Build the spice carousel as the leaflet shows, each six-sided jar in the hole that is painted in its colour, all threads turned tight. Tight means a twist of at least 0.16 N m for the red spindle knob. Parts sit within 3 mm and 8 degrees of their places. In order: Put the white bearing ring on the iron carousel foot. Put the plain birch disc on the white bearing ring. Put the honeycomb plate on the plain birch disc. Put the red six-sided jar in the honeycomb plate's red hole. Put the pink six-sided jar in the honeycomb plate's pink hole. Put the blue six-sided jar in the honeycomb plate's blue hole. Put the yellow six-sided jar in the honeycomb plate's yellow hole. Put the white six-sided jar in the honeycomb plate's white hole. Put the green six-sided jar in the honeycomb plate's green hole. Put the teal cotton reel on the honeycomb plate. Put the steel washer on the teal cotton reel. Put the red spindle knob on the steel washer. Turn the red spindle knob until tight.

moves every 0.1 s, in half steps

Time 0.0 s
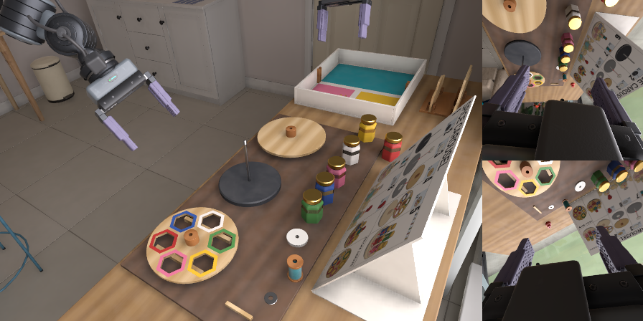C538 R454585386555578471571474566094e370534465 L557578464489589455580481444094e572523568

hold
R505498504502500501500 L504500502500494504500
R512494512504502500500 L509502504498482508500
R527488528512506499500 L518504509497462516500
R541484544519512498500 L527506513493440528500
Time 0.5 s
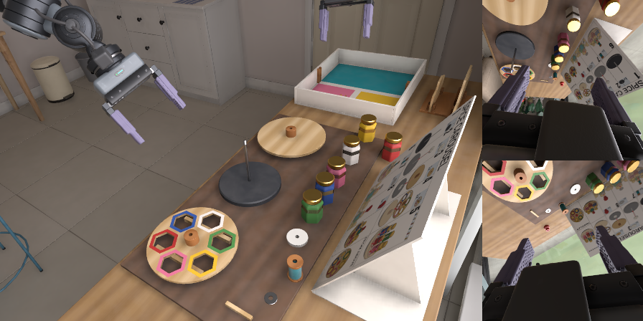C538 R458583391555580474573470562094e370534464 L560579465490587451592489463094e571524571

R558488556531524495500 L530512516490424535500
R569498564546538491500 L526516519488416539500
R569512559556552489500 L515524520488412541500
R563526550561560489500e547540480 L499532522489410537500
R555536543561564487500e535526483 L476544528493408534500
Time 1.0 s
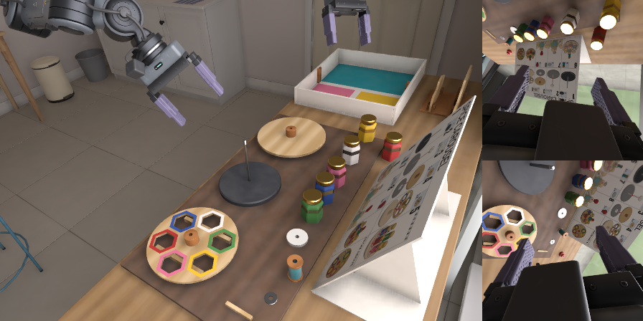C538 R476586406555583489584445504094e378541456 L563585471506580441587524542094e561531587

R549542536561566489500e526520488 L454552536494406531500
R541544530561568493500e537528502 L438558548495406529500
R539544530560570495500e548534520 L435554562495406529500
R536544530558570499500e548532529 L442548576493408534500
R531542528555572501500e549530532 L452540583489412541500
